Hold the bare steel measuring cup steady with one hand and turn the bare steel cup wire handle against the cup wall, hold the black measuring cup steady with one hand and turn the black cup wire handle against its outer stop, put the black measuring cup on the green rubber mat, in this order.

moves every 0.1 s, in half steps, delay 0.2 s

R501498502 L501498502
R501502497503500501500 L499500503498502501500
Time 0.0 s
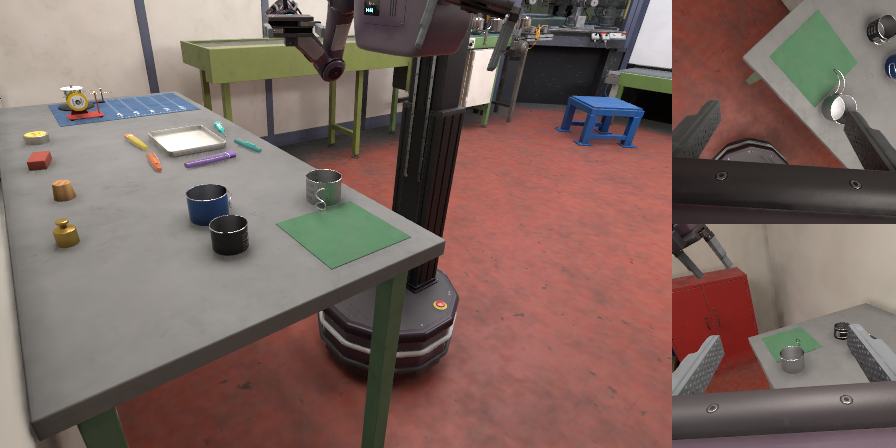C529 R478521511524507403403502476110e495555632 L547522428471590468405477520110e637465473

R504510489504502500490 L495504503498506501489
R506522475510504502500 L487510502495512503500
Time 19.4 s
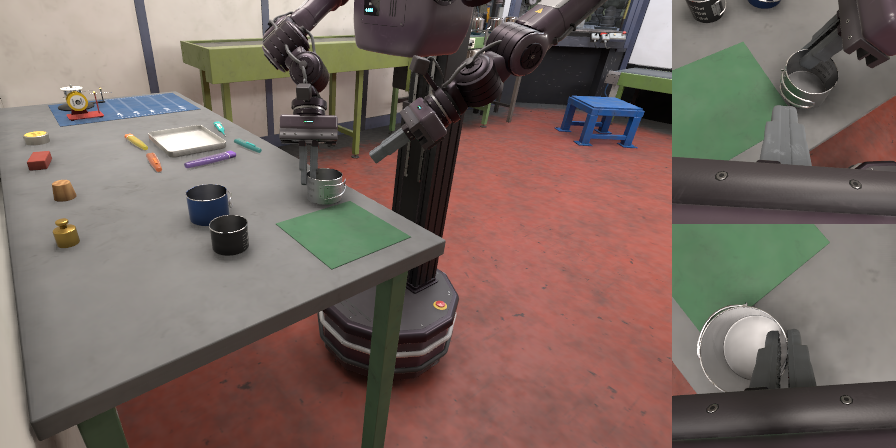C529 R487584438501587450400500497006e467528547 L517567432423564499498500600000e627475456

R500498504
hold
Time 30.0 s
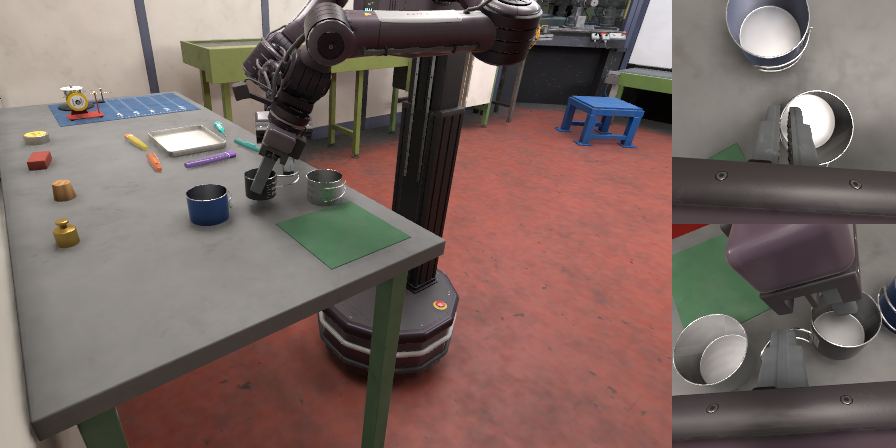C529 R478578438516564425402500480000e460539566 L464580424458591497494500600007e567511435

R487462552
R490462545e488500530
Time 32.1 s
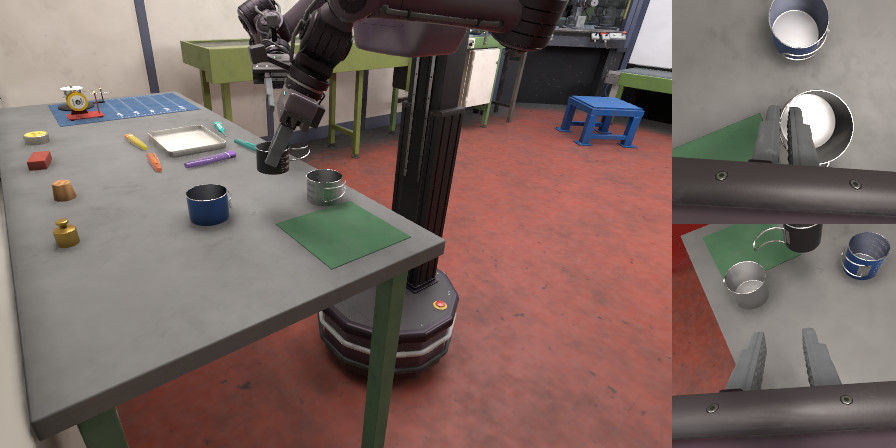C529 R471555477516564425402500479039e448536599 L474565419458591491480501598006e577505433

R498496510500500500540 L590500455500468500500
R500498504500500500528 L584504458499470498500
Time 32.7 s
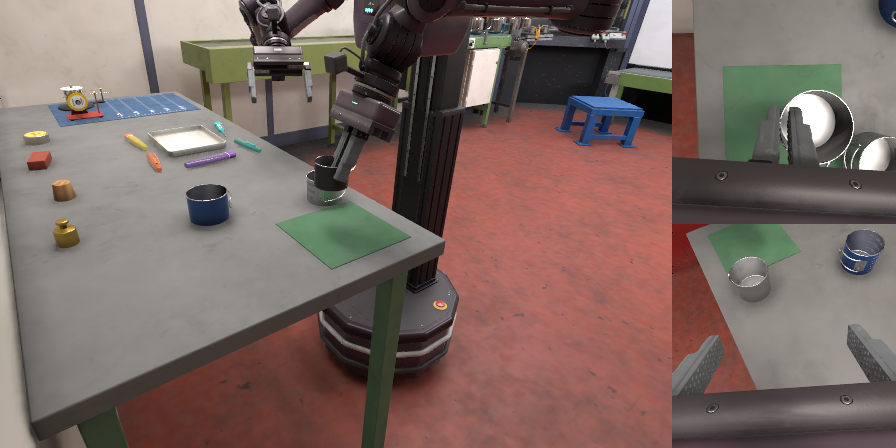C529 R471553482516564425402500480110e448535603 L503568404465591477446501584006e600499437

L507556501
L507550501
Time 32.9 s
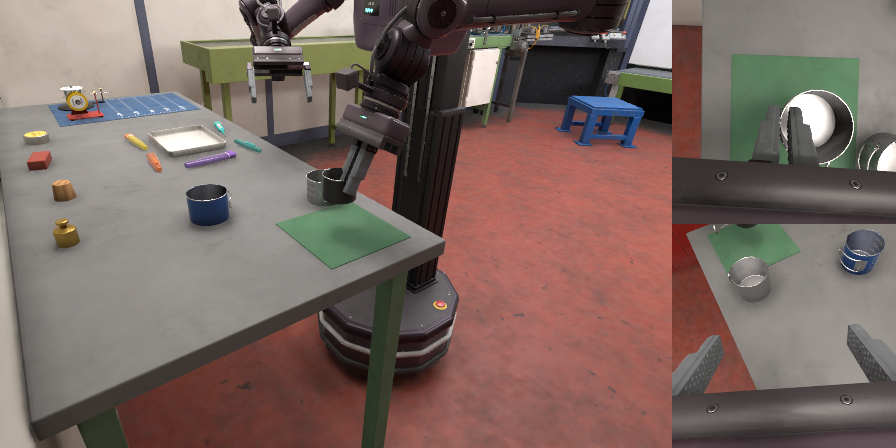C529 R471553482516564425402500479110e448535603 L505572403465591476445500583006e601500437

L505538502
L501522502
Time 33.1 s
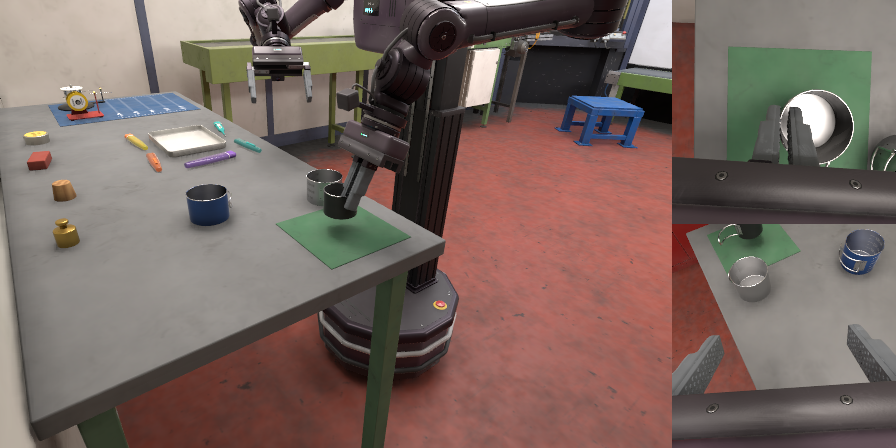C529 R471553482516564425402500480110e448535603 L505579403465591476445501583006e601501438

L501510502
L502504504500500500520
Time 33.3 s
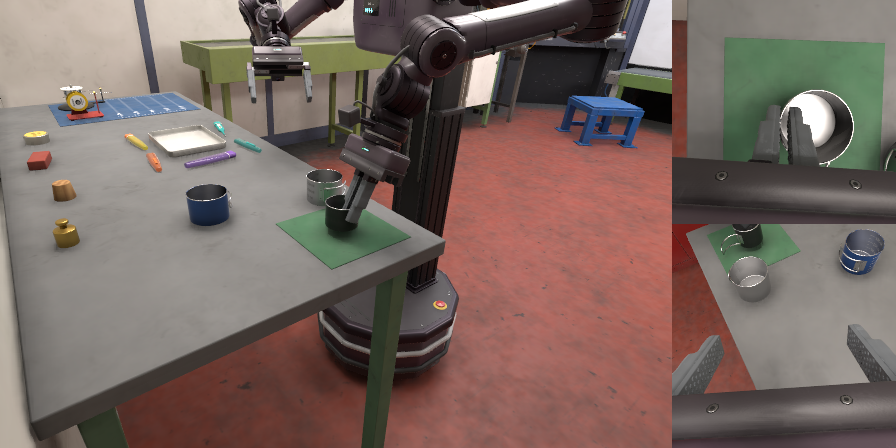C529 R471553482516564425402500479110e448535603 L506584402465591476445500584006e601502438

hold
hold
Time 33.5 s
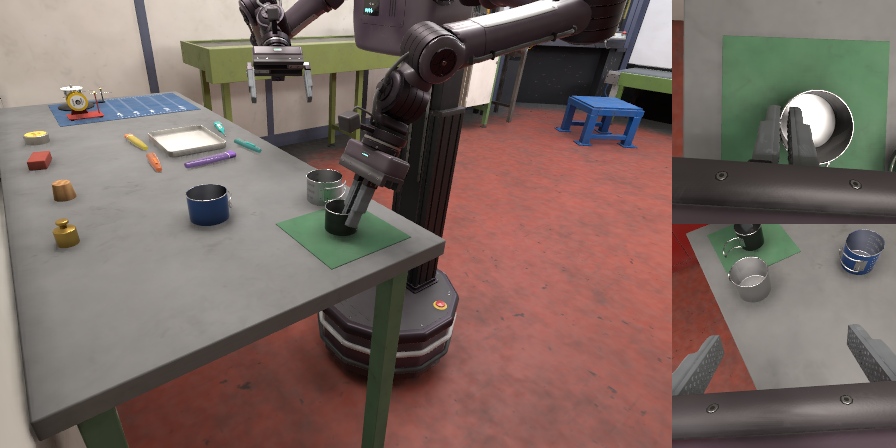C529 R471553482516564425402500479110e448535603 L506585402465591476445501583006e601503438

hold
hold
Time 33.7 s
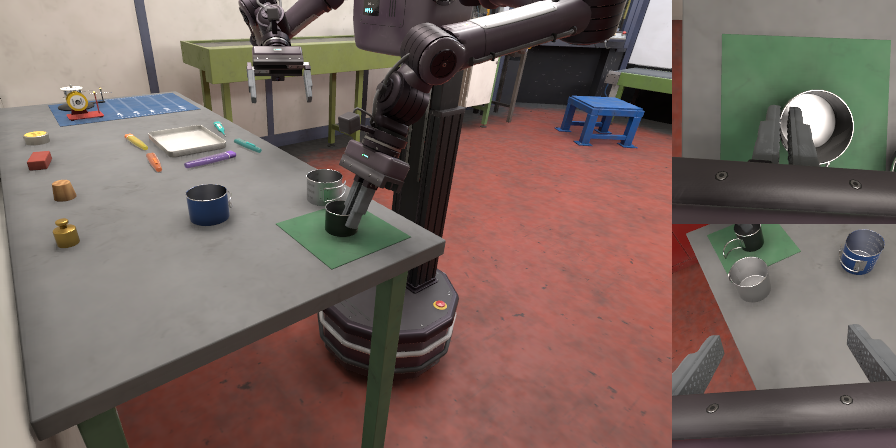C529 R471553482516564425402500479110e448535603 L506586402465591476445500583006e601503438

hold
hold
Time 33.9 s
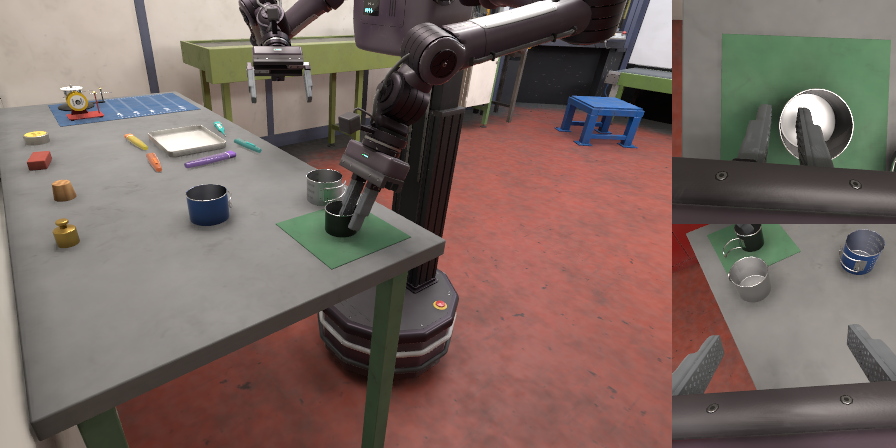C529 R471553482516564425402500479110e448535603 L506586402465591476445500583027e601503438

hold
L503490505
L508480507
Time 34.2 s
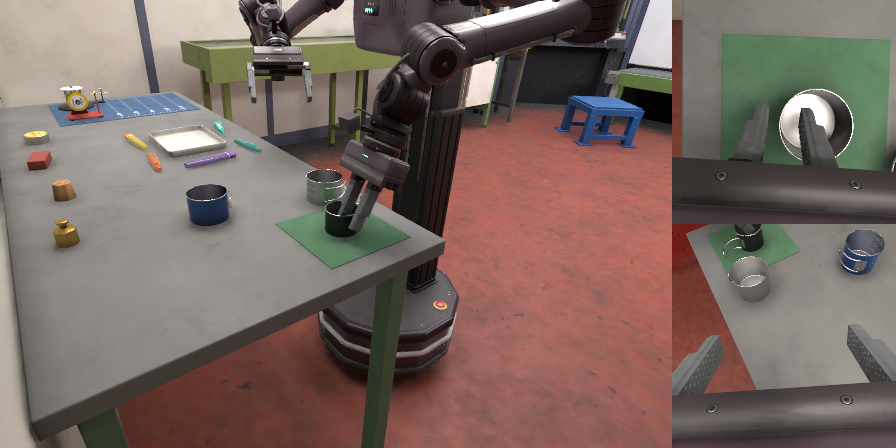C529 R471553482516564425402500479110e448535603 L506586402465591476445500583026e601503438

L514462511
L521444517500500500514
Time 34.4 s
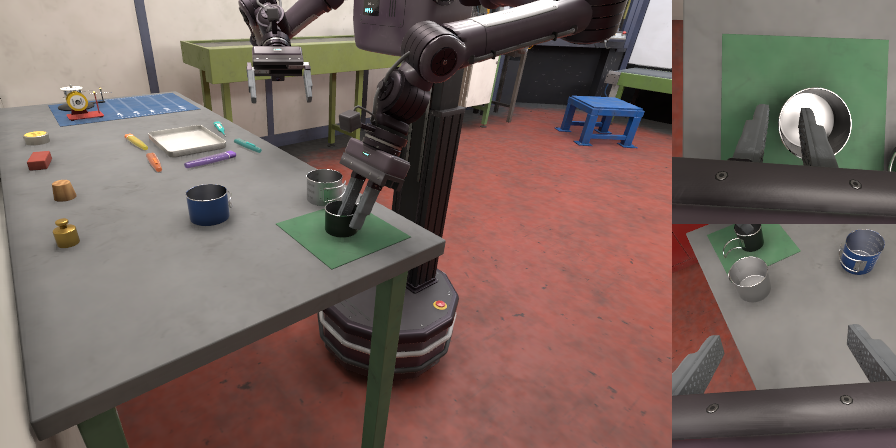C529 R471553482516564425402500480110e448535603 L506584403465591476445500584026e601502438

L525434519
L525432519500500500540
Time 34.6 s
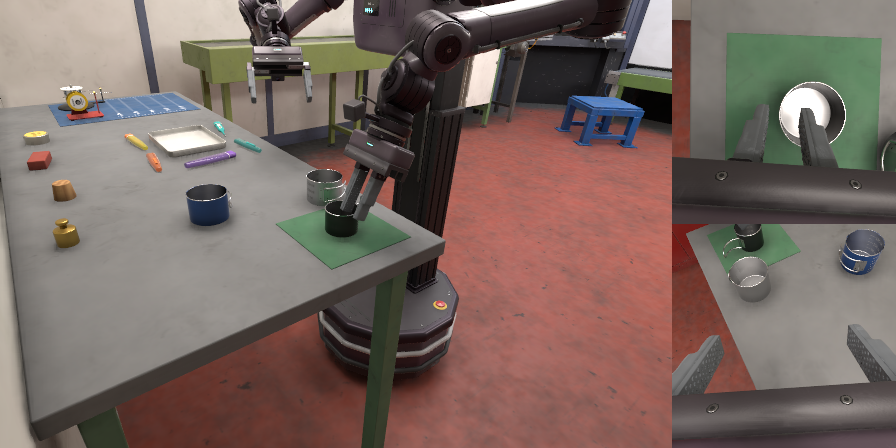C529 R471553482516564425402500479110e448535603 L508580404465590476445500583026e603501438

L521438517500500500540
L518446514500500500540
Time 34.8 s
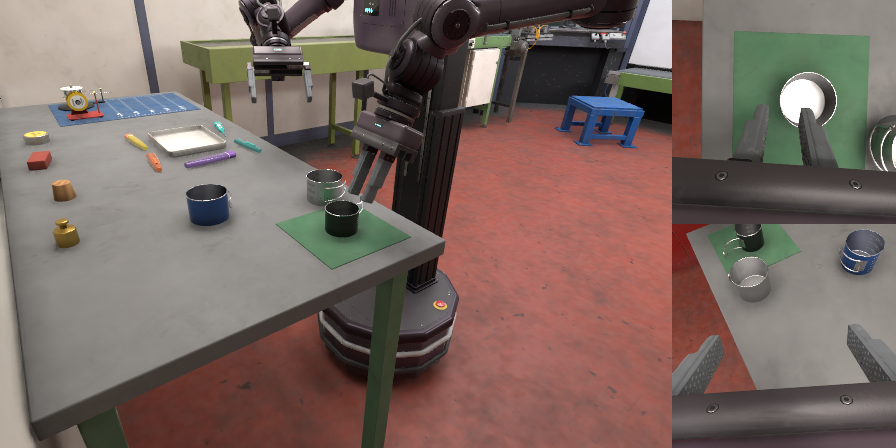C529 R471553482516564425402500479110e448535603 L512570406464590476445501583033e608495440

L514448511500500500540
L512454512500500500540
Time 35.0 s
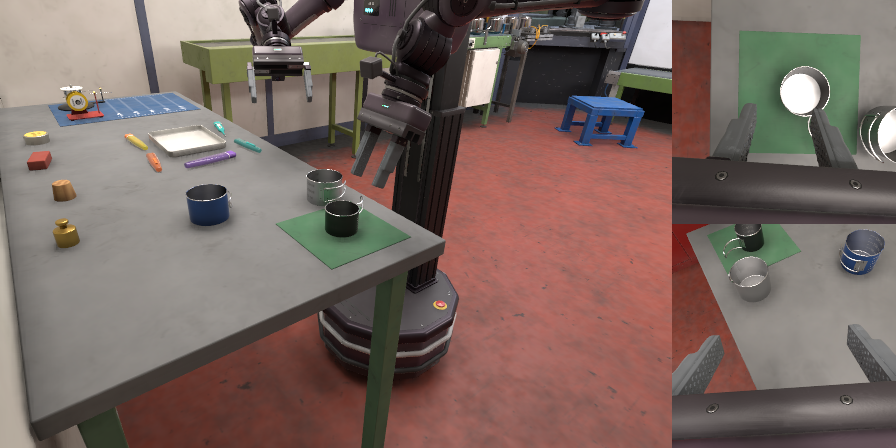C529 R471553482516564425402500479110e448535603 L513566407464590476445501583055e609494441

L509466509500500500540
L507478506499500498528
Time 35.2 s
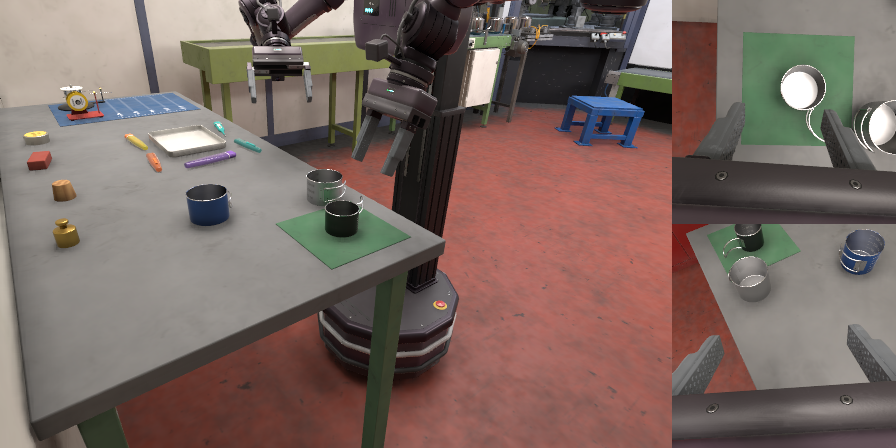C529 R471553482516564425402500479110e448535603 L515560408464590476445501583075e611492442

L503488505
hold
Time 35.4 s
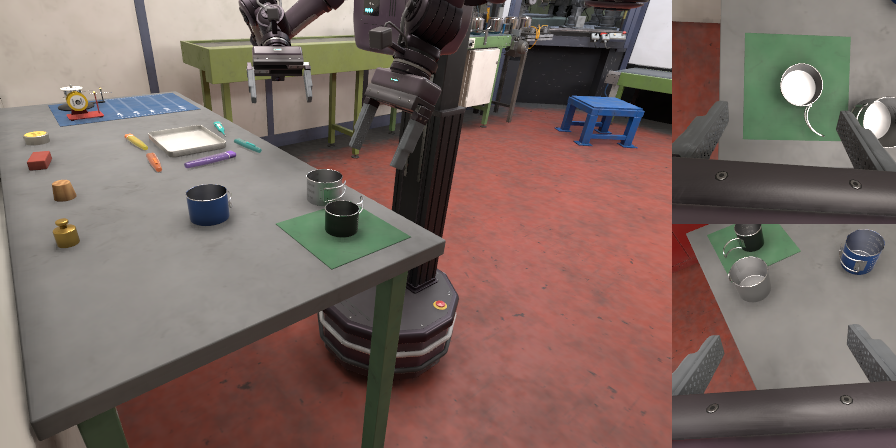C529 R471553482516564425402500479110e448535603 L516557409465590476445501583103e612491442

hold
L501498502
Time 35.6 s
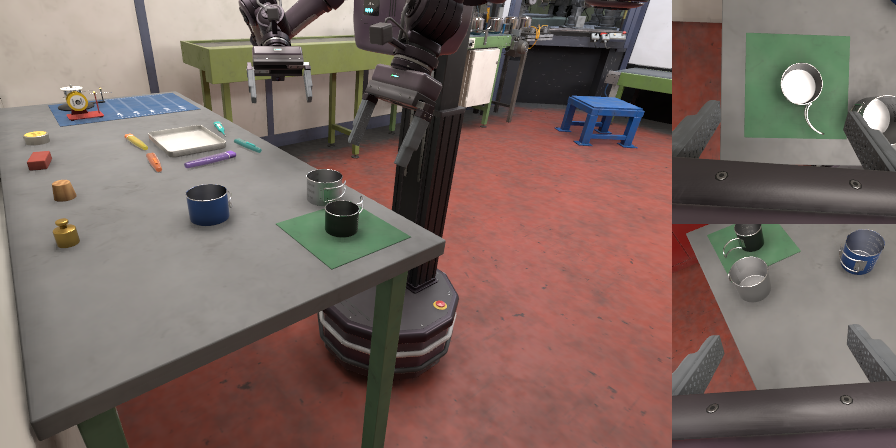C529 R471553482516564425402500479110e448535603 L516557409465590476445501583110e612491442

hold
hold
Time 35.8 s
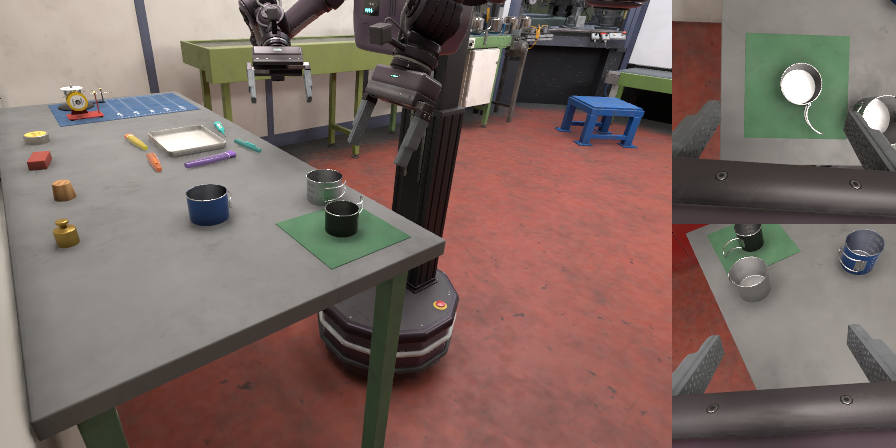C529 R471553482516564425402500479110e448535603 L516557409465590476445501583110e612491442

L501498502
hold
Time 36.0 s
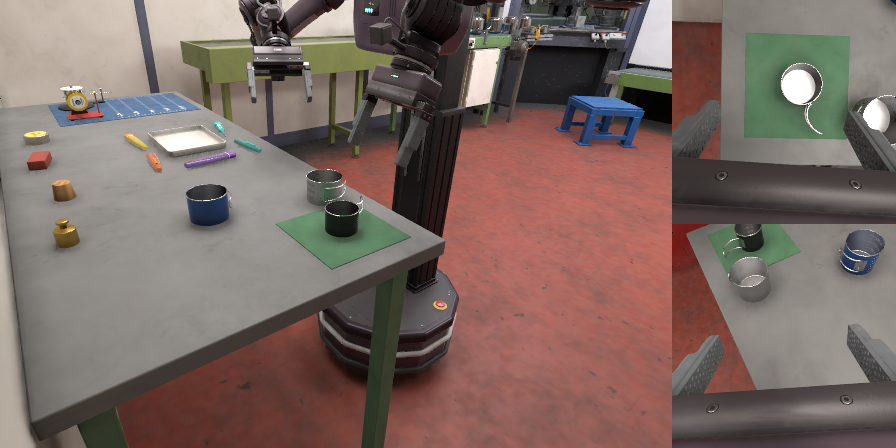C529 R471553482516564425402500479110e448535603 L516557409465590476445501583110e612491442

hold
hold
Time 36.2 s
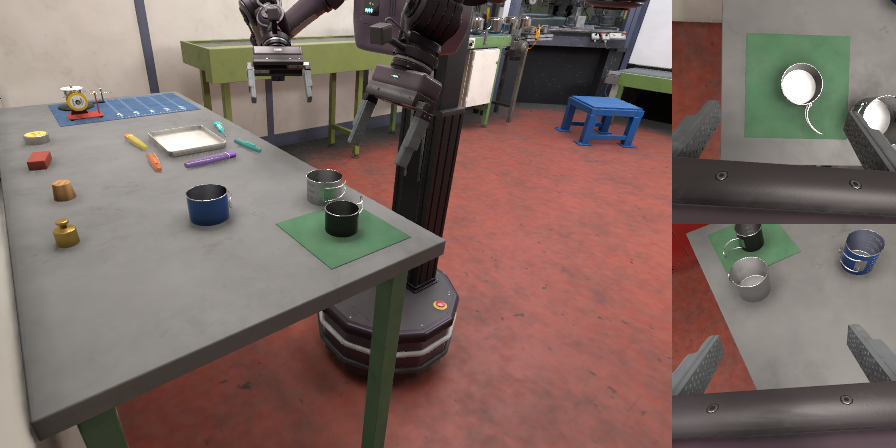C529 R471553482516564425402500479110e448535603 L516557409465590476445501583110e612491442

hold
hold
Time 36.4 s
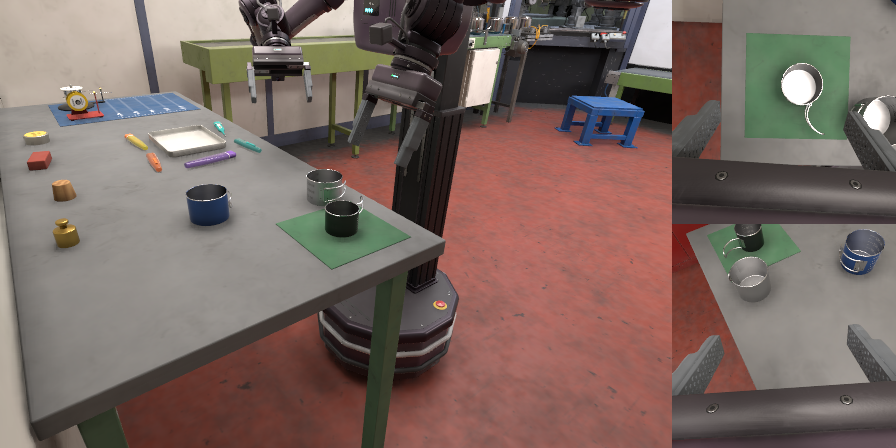C529 R471553482516564425402500479110e448535603 L516557409465590476445501583110e612491442

done
